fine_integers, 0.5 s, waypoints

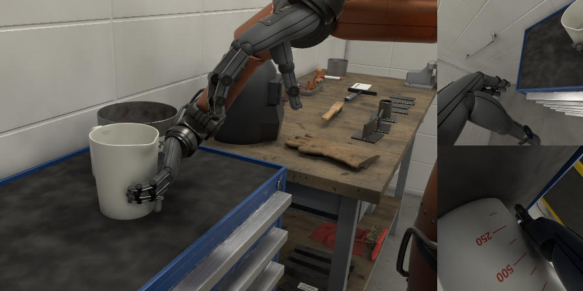R 630 -289 1023, 98 15 -14, -19 92 -33, 0, tips 48 86 63, 18 74 105, 3 74 105, -11 76 102. L 489 -46 1228, 0 0 -100, -100 0 0, 81, tips 13 10 103, 18 -89 104, 3 -89 105, -11 -90 102. Camera 657 416 1360, -24 -90 -35, -97 25 3
62993,-28921,102259,-4199,16635,-1387,0,4792,8642,6275,1817,7425,10464,310,7394,10488,-1079,7623,10218,48885,-4561,122839,22225,-22201,1,8060,1261,1029,10332,1775,-8899,10427,335,-8948,10526,-1056,-9013,10209

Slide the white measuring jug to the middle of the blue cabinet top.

66276,-30797,102258,-2585,16963,-2801,42,4835,8646,6270,1713,7195,10673,304,7485,10539,-1083,7609,10218,48890,-4556,122836,22223,-22212,-3,8060,1261,1029,10332,1775,-8899,10427,336,-8947,10526,-1056,-9013,10209
